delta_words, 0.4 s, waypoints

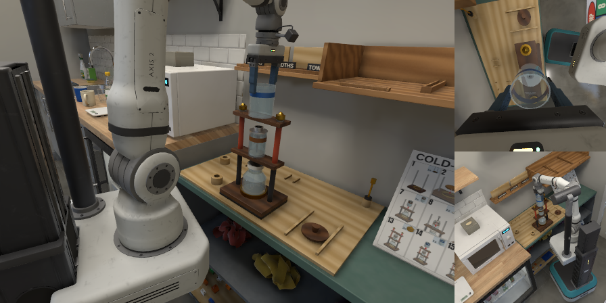R 112 111 749, -1 100 0, -76 -1 -64, 75. Base. Camera 520, 1 40 92, 100 -4 0

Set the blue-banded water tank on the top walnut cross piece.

R right 0 open 12 B500500500
